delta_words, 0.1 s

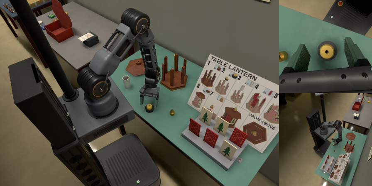R -44 915 727, -18 81 -56, -95 0 30, 75. Base. Camera 1754, -8 74 66, 99 11 0

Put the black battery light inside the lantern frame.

R down 16 tipaway 0 close 12 B500500500
